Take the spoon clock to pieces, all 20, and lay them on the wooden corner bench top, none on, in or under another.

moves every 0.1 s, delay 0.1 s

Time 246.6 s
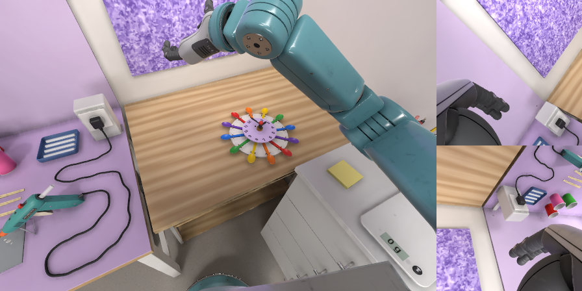C551 R484545360472503596427564476096t515488623i521606624m504606625e571565308 L394501309500600500515500401096t515512623i521394624m504394625e374511250 E491551

R548574489453512495500e524510489
R549562487456513496500e524508489
R546551482460513497500e523506489
R543541479464512497500e521504489
R539531478467511497500e519503489
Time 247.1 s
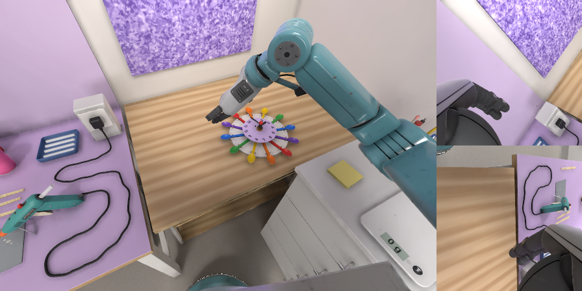C551 R508586349490575566423536447096t515488623i521606624m504606625e583571301 L394500309500600500515500401096t515512623i521394624m504394625e374510250 E491551

R534523478470510498500e517502490
R530517479474508499500e515502491
R526512481478507499500e513502492
R521508484481506499500e511501493
R517506486484505500500e509500494
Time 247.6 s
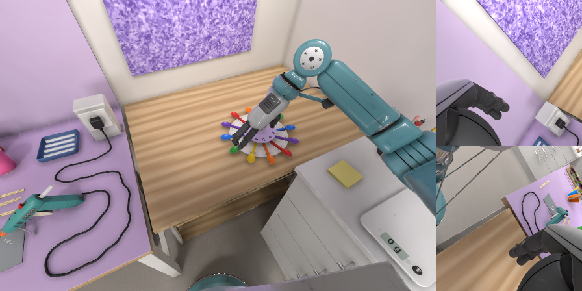C551 R526598336499598521415511448096t515488623i521606624m504606625e592573296 L394501309500600500515500401096t515512623i521394624m504394625e374511250 E491551

R514504489488504500500
R510502492491503500500
R506501495494501499500
hold
hold
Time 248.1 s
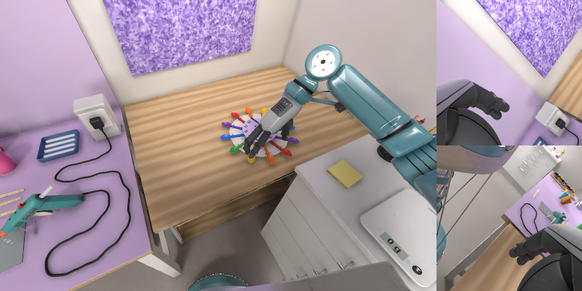C551 R532600330500600500412500452096t515488623i521606624m504606625e595573293 L394501309500600500515500401096t515512623i521394624m504394625e374511250 E491551

hold
R500500500
B503498501
B513493504
B526488507
B538482511
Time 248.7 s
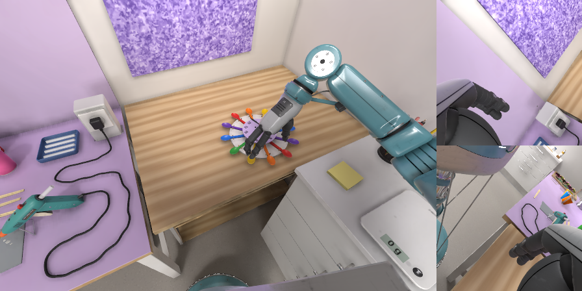C551 R532600330501600500412501452096t515488623i521606624m504606625e596573295 L394501309500600500515500401096t515512623i521394624m504394625e374511251 E491551

B547478513
B552476515
B554475515
B551476515
B545479513
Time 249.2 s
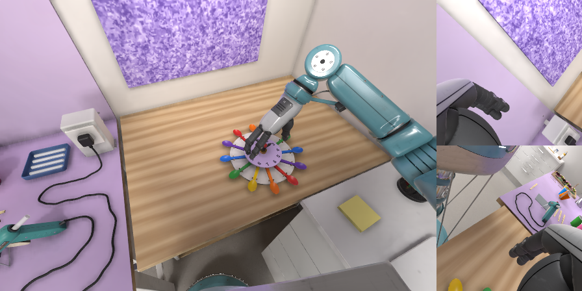C551 R532600330500600500412500452096t515488623i521606624m504606625e595573294 L394501309500600500515500401096t515512623i521394624m504394625e374511250 E491551

B536484510
B524489507
B511494504
hold
hold
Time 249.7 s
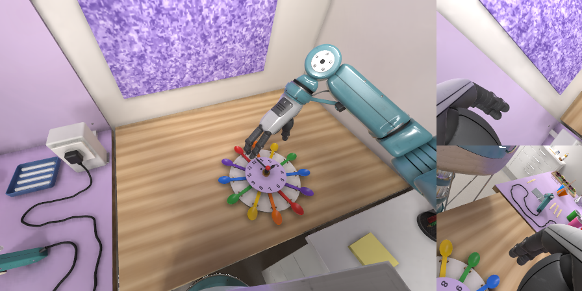C551 R532601329500600500412500452096t515488623i521606624m504606625e595573293 L394501309500600500515500401096t515512623i521394624m504394625e374510249 E491551

hold
hold
hold
hold
hold
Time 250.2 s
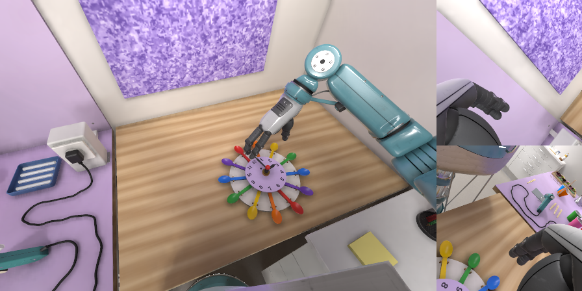C551 R532600330500600500412500452096t515488623i521606624m504606625e595573293 L394501309500600500515500401096t515512623i521394624m504394625e374511250 E491551

hold
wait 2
Ri501500500
Ri502500500m501500500
Ri502500500m502500500
Rm502500500
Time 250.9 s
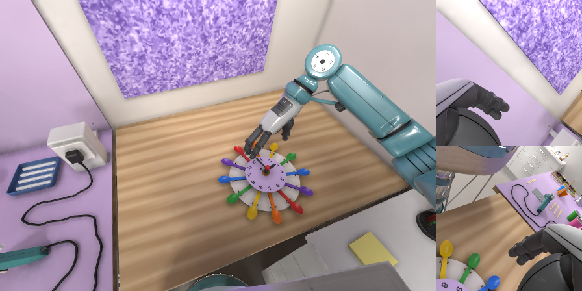C551 R532600330500600500412500452096t515488623i523605624m505606625e595573294 L394501309500600500515500401096t515512623i521394624m504394625e374511250 E491551

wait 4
Lm500503500
Li498500500m500520498
Li496500500m500547483
Li495500500m502555459
Lm502537455
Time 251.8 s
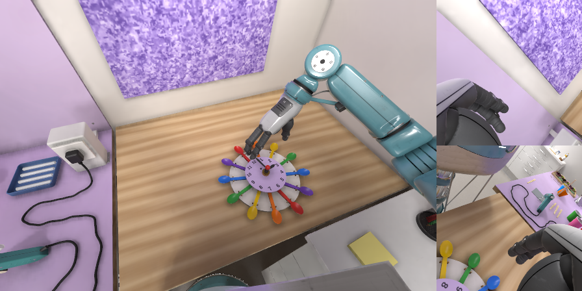C551 R532600330500600500412500452096t515488623i523606624m506606625e595573294 L394501309500600500515500401084t515512623i518395624m504432615e374511250 E491551

Li498500500m502514469
hold
hold
R500501500t500501500i501497501m500499500 L507511504500501499500t500499500i500501500e497502496
R501502500t500506501i500490501m500493500 L515523508500502499500t500494501i500507501m500500499e493506489
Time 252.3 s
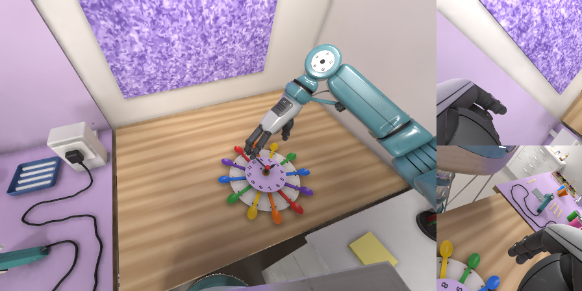C551 R532600330500600500412500452096t515488623i523605624m506606625e595573294 L394501310500600500514500401071t515512623i515395624m506457575e374511250 E491551

R502504500t500511501i500486501m500488500 L523537512501503498500t500489501i500512501e491511489
R502504500t500515501i500488500m500488500 L529546515501503497500t500486500i500515497
R502505501t500513500i500489500m500488500 L533551517501503497500t500487496i500514491
R502506501500500501500t500512500i500489500m500488500 L534552518501504497500t500488489i500513483
R503507500t500513500i500489500m500488500 L533552517501504497500t500488484i500510487
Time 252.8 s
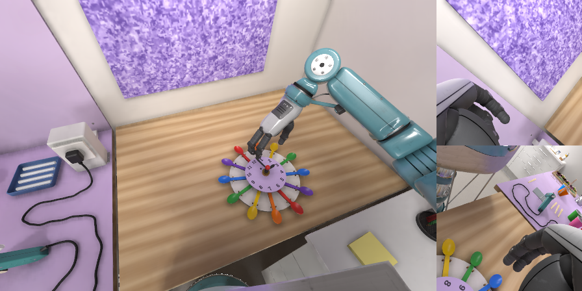C551 R533603330500600500412500452068t515505624i523586626m506590625e596574293 L408523317503600501509501400042t516494622i516416618m506457574e370517248 E491551

R503507500t500512500i500489500m500488500 L533551517501504497500t500491487i501510493
R503508500499500500500t500510500i500489500m500488500 L533551517501504497500t501489492i502510498
R504509500499500501500t500509500i500495500m500489500 L533551518501504497500t501490497i501510499
R504510501t500502500i500496500m500495500 L533552518501504497500t502489499i501505500
R503510501t500503500m500497500 L534551517501504497500t501492500i500505500
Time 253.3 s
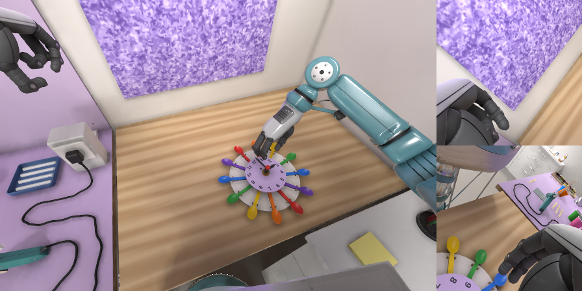C551 R535607330499600499412498452035t515521625i524572626m506571625e597575291 L426550326508600502502502400017t517477606i517433608m506457574e371527254 E491551

R503509500t500503499i500497499m500498499 L533552517501504497500i501505500
R503509500t501515497i499492498m500492498 L533551517501504497500i500501500
R503508500500501501500t500502500i500499500m500499500 L533551517501504497500t500498498i501508497m500500499e513520521
R502508500t501509498i500496499m500496499 L532552518501504497500t500502500i500501500m500499500
R502508500499500501500t499494501i501504501m500504501 L532552518501504497500t500499500i500502500
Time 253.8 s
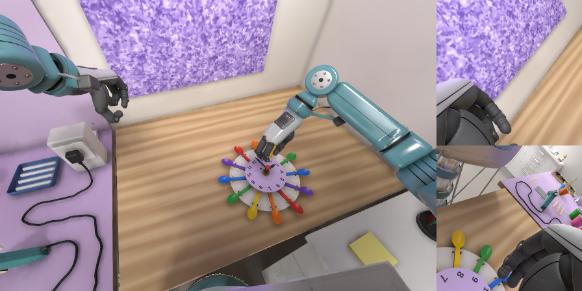C551 R536612330498600499412498453022t516529623i523566625m506566624e597577289 L444577335513599502495503400006t518469606i518440607m506457574e376538265 E491551

R502508500 L532551518501504497500t501489496i502509496m500500498
R501508500 L533551518501504497500t500499500i500499500m500500501
R501507500 L532551518501503497500t500501501m500500501e525527519
R501507500 L530550517501503498500
R502507500 L527547516501503498500i499498501
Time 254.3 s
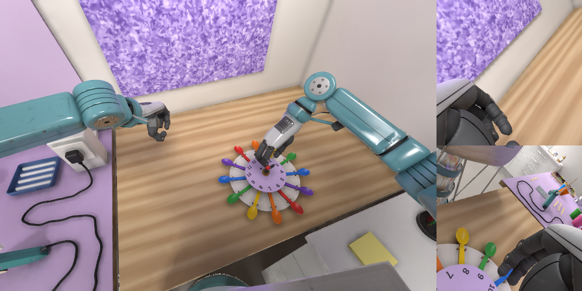C551 R537616330497600498412497452030t515525624i524569625m506569625e597578288 L462604344519598501488503401005t518467606i518439607m506456574e388552276 E491551

R501506500 L522544513501503498500
R501505500 L517541511
R500505500 L511536508501501499500
R500505500 L506532505e512514502
R500503500 L502527502
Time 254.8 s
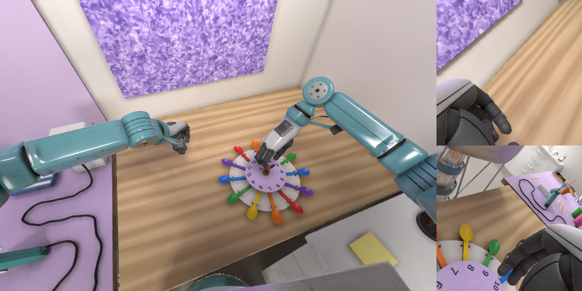C551 R538619330497600498412497452030t515524624i524569625m506569625e597579288 L472626349522598500483504401006t518468606i518438608m506456574e399565280 E491551

R500502500 L501522501
L500513500500500500500
L499505500
hold
hold
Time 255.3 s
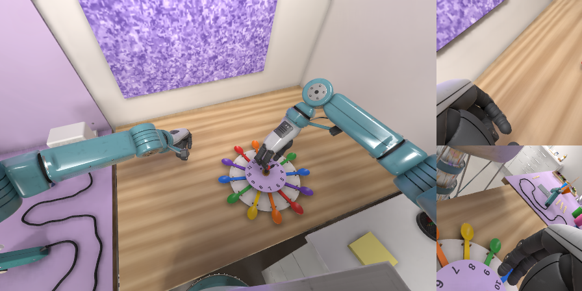C551 R538619330497600498412497452030t515524624i524569625m506569625e597579288 L472634349522598501483504401006t518468606i518438608m506456574e402569280 E491551

hold
R500509501t500501500i500499500m500499500
R500518501t501513497i499493498m500494498
R500519500t500502500i500498500m500498500
R500515500t501507498i500496499m500496499
R500510500t503523492i499488497m500488496
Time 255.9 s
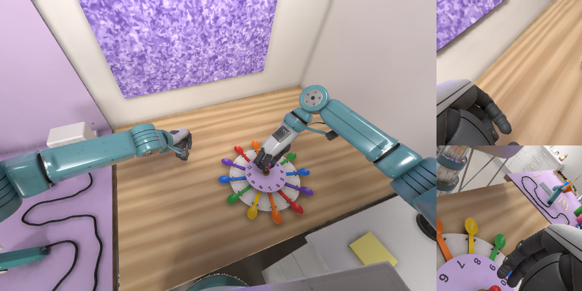C551 R538625330497600498412497452019t515531623i523565624m506566624e596581287 L472634349522598501484504401006t518468606i518438608m506456574e402569280 E491551

R500507500t500501500i500499500m500499500
Rt501513496i499495498m500495498
R499503499t499489503i500505502m500507503
Rt499488504i501505502
Rt498487503i501506502m500507503
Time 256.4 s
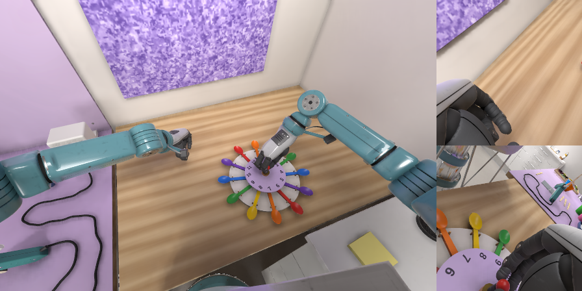C551 R538628330497600499412497453010t516536622i523562624m506561623e596582287 L472634349521598501484504401006t518468606i518438608m506456574e402569280 E491551

Rt499496501i500501500m500501501
Rt500509500i500494500m500495500
Rt500509499m500494499
Rt500508499i500494499m500494499
Rt500507500i500493500m500495500
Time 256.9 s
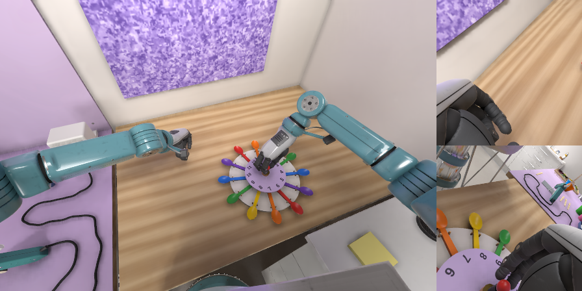C551 R538628330497600498412497452015t515532625i524562626m506562626e596582286 L472634349522598501484504401006t518468606i518438608m506456574e402569280 E491551

Rt500504500i500494500m500495500
Rt500499500i499500500m500495500
R500500500t501505498i499496498m500499499
Rt501512497i499493498m500497498
Rt502517494i498491497m500495497
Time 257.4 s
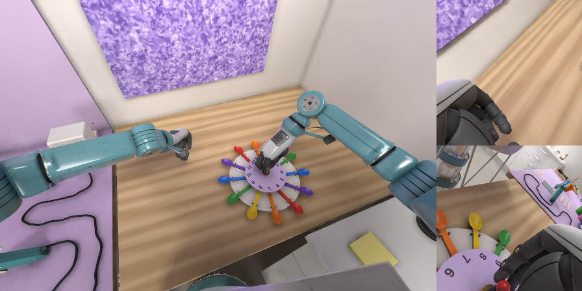C551 R538628330497600498412497452008t515535625i524558626m506557626e596582286 L472634349522598501484504401006t518468606i518438608m506456574e402569280 E491551

Rt502518494i498490497m499493497
R498500501
R494499502
R487499504m500494497
R480500506
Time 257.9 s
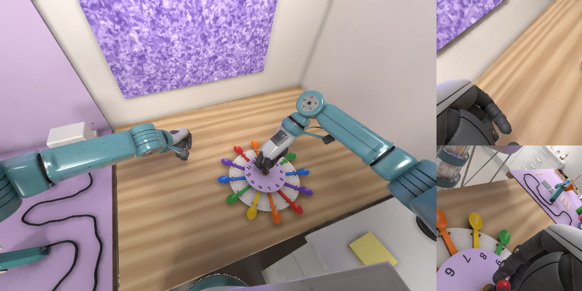C551 R537628330497600498412497452005t515537625i525557626m506556625e595582287 L472634349521598501484504401006t518468606i518438608m506456574e402569280 E491551

R474500509
R469500511
R465499512t502515495m500496498
R464499513t501514495i498493497
R463500513t502516495i498492497
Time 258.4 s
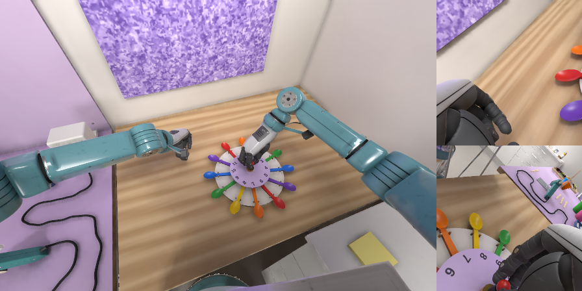C551 R523628335497600498412497452005t515537625i525556626m506556624e584583293 L472634349521598501484504401006t518468606i518438608m506456574e402569280 E491551

R464500512t501512496i498493498m500497499
R464499512t502514495i498493497m500496498
R464500512t502516495i497492497m500495498
R467500511t502517494i497491497
R472499510t502515495i498492497
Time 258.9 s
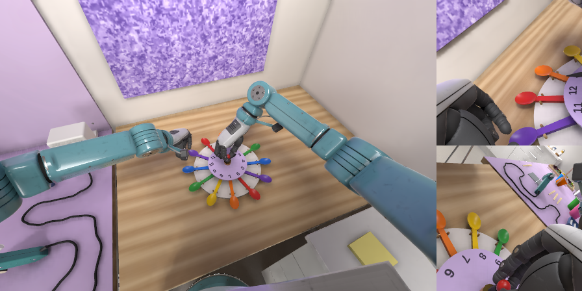C551 R504628342497600498412497452005t514537625i524556626m507557625e566581300 L472634349521598501484504401006t518468606i518438608m506456574e402569280 E491551

R479499508t503517494i498490497m499494498
R485500505t502514495i498491497m499495498
R491500503t502512496i498493497m500496498
hold
Rm500497499
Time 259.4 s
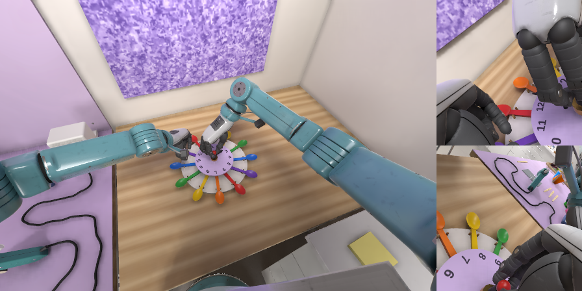C551 R495628345497600498412497452005t514536625i524556626m506556625e555577303 L472634349521598501484504401006t518468606i518438608m506456574e402569280 E491551

Rt503515495
Rt503516494i498492497m499496498
Rt503517494i498491497m499494498
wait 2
L500508500500499500500t500497500i500503500
L500516499500498500500t500495500i501505500
L500520498500497500500
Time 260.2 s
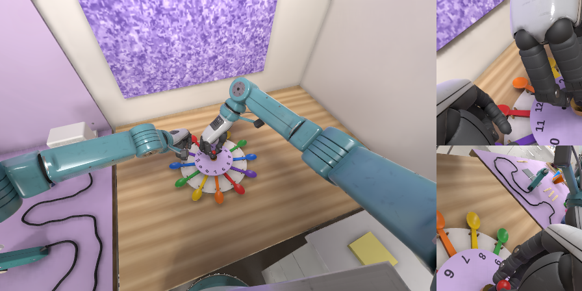C551 R494628345497600498412497452004t514537624i525556626m506556625e555577303 L472635349521598501484504401005t518467606i518439608m506456574e402570280 E491551

L500518498
L499515499t501496497i501505497m500500499
L499512499500499500500t500502500i500501500m500501500
L500512500t500500499i500502499
L500512500t500492496i501508496m500500498
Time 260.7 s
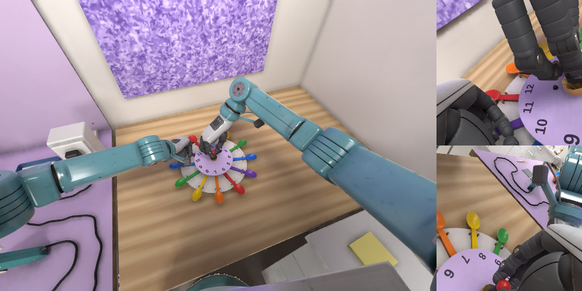C551 R494628345497600498412497452004t514537624i525556626m506556625e555577303 L472643348521598501487504401000t518462605i519445606m506456574e405575278 E491551

L500513499t500500501i500500501m500499500
Rt503512496i498493497m500497498 L499515498t499502503i499496503
Rt503513496 L499516498i499494504
Rt503515495i498492497m500496498 Lt499503503i498493504m500500501
Rt503517494m500495498 Lt499503503
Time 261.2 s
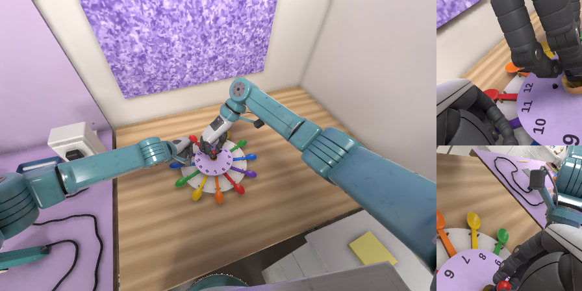C551 R494628346497600499412497453005t514536625i524556625m506556625e555577304 L472644350522597502487505401000t518461605i519447606m506456574e406576279 E491551

Ri498491497 Lt499504503i498493504
Lt499504504i498492505
hold
Lt499504504i498492505
Lt499505504i498491506
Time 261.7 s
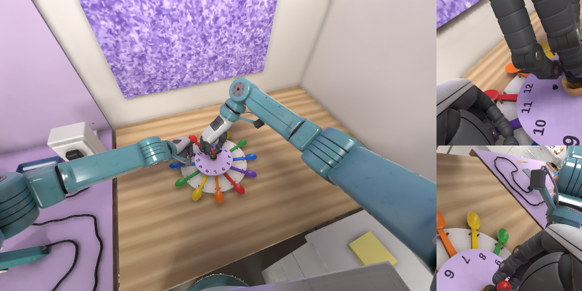C551 R494628346497600499412497453004t514537624i525555625m506556625e555577304 L472644350522597502487505401000t518461606i519446606m507456574e406576279 E491551

hold
Li498491506
Li498490506
Rt504518494 Lt500506504
hold
R500499501 Li498489506
R499498501
R499496501 Lt499507504i497489507
R500493501 Li497489507
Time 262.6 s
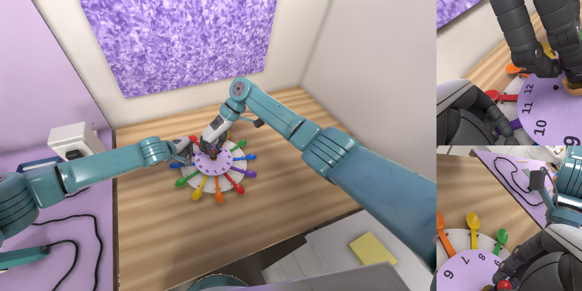C551 R494628346497600499412497453004t514537624i525555626m506556625e555577304 L472644350522597503487506401000t518462606i519444607m507456574e406576279 E491551

R500489501
R499485501 Li497488507
R504484503500502500500
R517487509499508500500
R533494515499515500500e533501497
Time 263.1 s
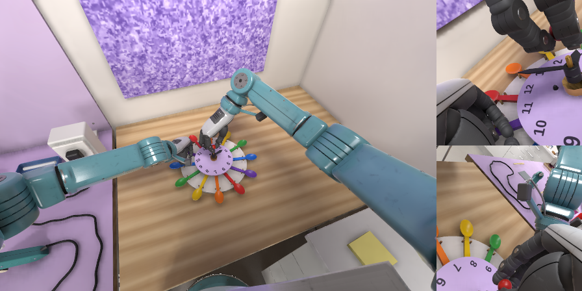C551 R495621346497600499411497455003t514538624i525556626m506557625e557576305 L473644350523597503487506401000t518462606i519444607m507456574e406576279 E491551

R547502520500522500500 Lt499507503i497487507
R556509524500526500500t505516494i497491496 Lt499508503
R559512525499527501500
R559512526500527500500
R559513526500528500500t501514495i498493498m500494498 Li497486508
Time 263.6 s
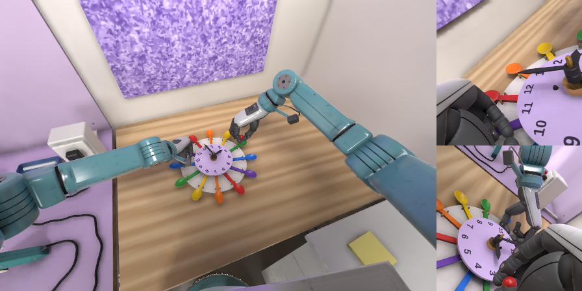C551 R522623357496600499400496495000t516545622i523552624m506554624e577579300 L472644350522597503487506401000t518462606i519444607m507456574e406576279 E491551

R559513525500528500500t501508497m500497499 Lt499508505
R557516524500526500500t499496502i501500501m501501502
R550520522500523500500t500498503i501497501m501499502
R537527517500517499500t500498501i500498500m500500501 Li497486507
R522530511500511499500t500505498i499495498m500497499
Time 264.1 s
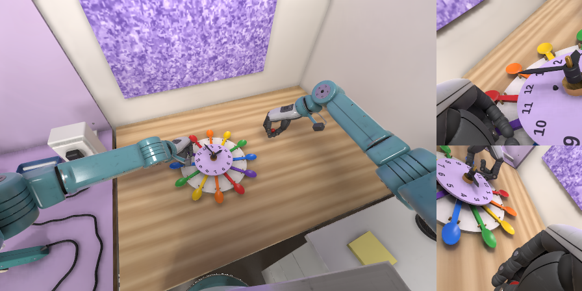C551 R551631368496600501409496541000t515542625i525553626m507553625e591580293 L472644350522597503487506401000t518463607i519444608m507456574e406576279 E491551

R509528506t501511496i498493497m499494497
R502523503t502517494i498493497m499492497
R500514501m499493497 Li497485507
R500506502t502513496i499496498m500495498
Rt502511496i499497498m500496498
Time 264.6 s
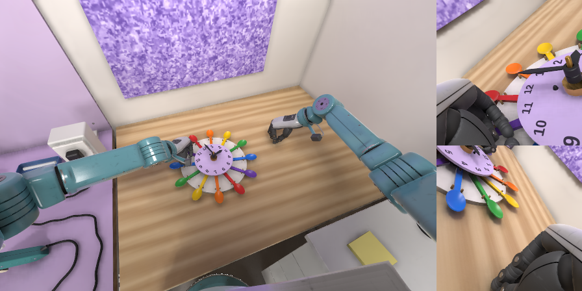C551 R555641370497600502411496546000t514543624i523548625m506550625e588583292 L472644350522597503487506401000t518463607i519444608m507456574e406576279 E491551

Rt502509497i499498499m500497499
Rt502508498i499499500
Rt502509497i499498499 L500501502500500500500
Ri500498499 Li497485507
Rt501508498i500498499 L500503503t499507502
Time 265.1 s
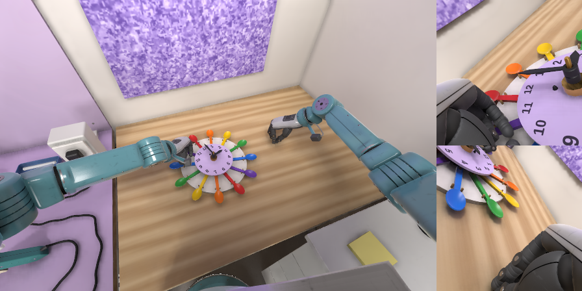C551 R555642370497600502411497546000t514543625i523549625m506550625e588582292 L472643350523597503487506401002t517465608i518440611m507456574e406576278 E491551

Rt501508497 Lt500505501
Rt501506498m500498499 Lt500504501i498491503
Rt501505498i500500499
Rt501507498m500497499 Lt500502501i499493502
Ri499499499 Lt500501501
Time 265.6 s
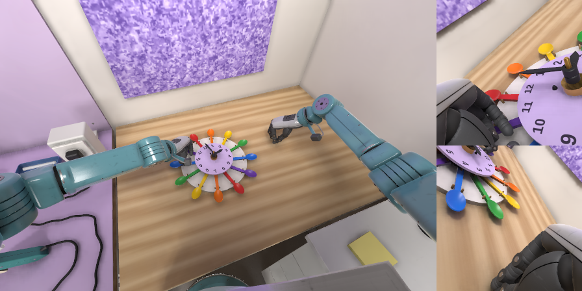C551 R555641370497600502411497546000t514542625i524548625m506550625e588582292 L472643350523597503487506401003t517466607i518440611m507456574e406576278 E491551

Lt499500500i499494501
Rt501506498i500500499m500498499 Lt500499500i499495501
Rt501507498 Lt500499499i499496501
Lt500499499i499497501
Rt501506498 Lt500498499i499498501
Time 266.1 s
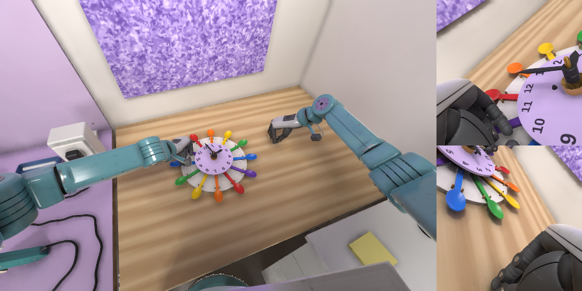C551 R555642370497600502411497546000t514542625i523548625m506550626e588582292 L472644350523597503487506401002t517465606i518440610m507456574e406576278 E491551

Rt501505499 Lt500498499i499498501
Li500499500
Rt501505498i500501500 Lt500499501
Rt501503498m500499499 Li500500501
Rt501504498
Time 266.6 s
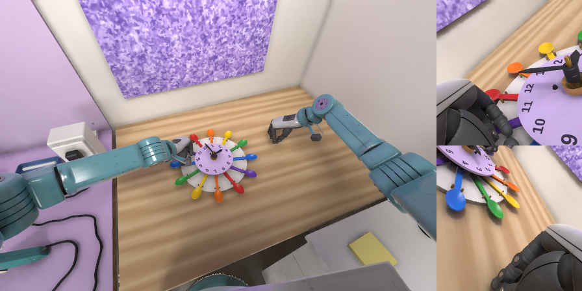C551 R555642369497600502411497546000t514542625i523548625m506550626e588582291 L472644350523597503487506401000t518463606i518441608m507456574e406576278 E491551

Rt501509497i499499499m500497498 Li500500501
Rt502513496i499497498m499495497 Li500501500
Rt502513496
Rt502512496
Rt502510497i499498499m500496498 Li500501500
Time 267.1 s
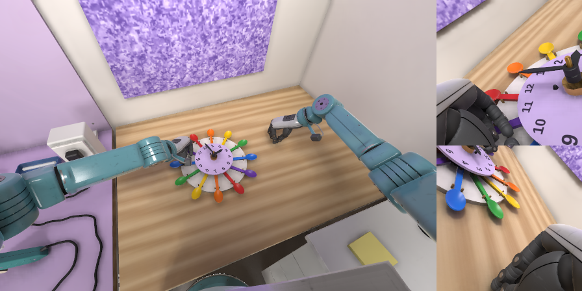C551 R555642369497600502411497546000t514543624i523548625m506550625e588582291 L472644350523597503487506401000t518462606i518442609m507456574e406576278 E491551

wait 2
Rt502510497i500499499 Li500501500
Rt502509497m499497499 Lt500501501
hold
Rt502508498i500500499m500497499
Rt502507498
Rt502506498m500498499
Rt501505498i500501500m500499499
Rm500498499 Li500500499
Rt502508498i500500499m500497499
Rt502510497i499499499m499496498 Lt500502501
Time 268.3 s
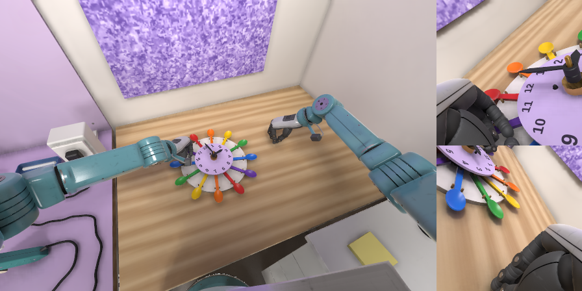C551 R555642369497600502411497546000t514542625i523548625m507551625e588582291 L472644350523597503487506401000t518462606i518443608m507456574e406576278 E491551

Rt502508497i500499499m499497498
Rt501507498i500500499m500498499
Rt502509497i500499499m500497498
hold
Rt502507498m500497499
Rt502508498m500497499
Rt502507498i499500500
Rt501505498i500501500m500498499
Rt501506498
Rt501508497i500499499m499497498
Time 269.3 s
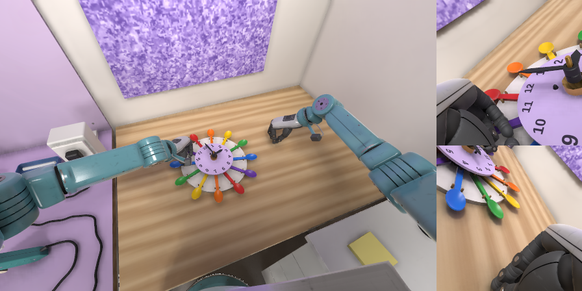C551 R555642369497600501411497546000t514542625i523548625m507550625e588582291 L472644350523597503487506401000t518463606i519443607m507456574e406576278 E491551

hold
Rt502509497
Rt502510497i499498499m500496498
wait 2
Rt502509497i500499499
hold
Rt502508497
Rt502507498i499500500m500497499
hold
Rt502509497i500499499
hold
Rt502508497i500499499
Rt501506499i499500500m499498499
hold
Rt502508497m500497498
Rt502505498m500498499
Rt502506498m500497499
Rt502509497i500498499m499496498
hold
Rm500496498
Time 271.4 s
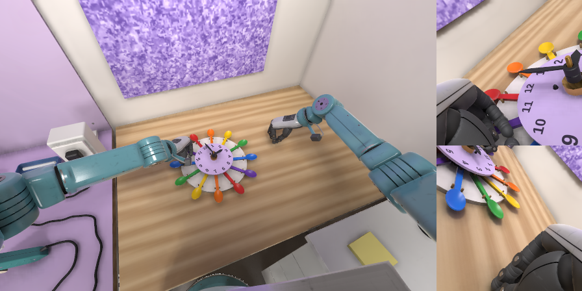C551 R555642369497600501411497546000t514543624i523548625m506550625e588582291 L472644350523597503487506401000t518463606i519443607m507456574e406576278 E491551

hold
Rt502508497
Rt502507498i500500499m500497499
R500498500t501503498i501506501m500501499
R500494501t501494500i501511501m500509500
R503487505500505500500t501486500i502517502m500515500
R506482512500511500500t500485500i500517500m500514500 Lt500501501
R511485522500521500500i500510499
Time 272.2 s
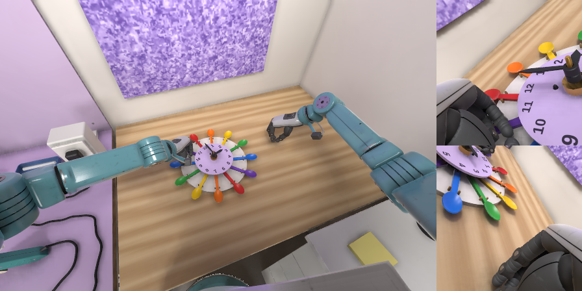C551 R555639370497600502413497548006t515537624i524557626m507559625e589582291 L472644350523597503487506401000t518463606i519443607m507456574e406576278 E491551

R515492533500530500500t500495500i499504499
R517497539500535500500
R518499539500536500500 Lt499501501
R515506532500530500500
R510513523501521499500
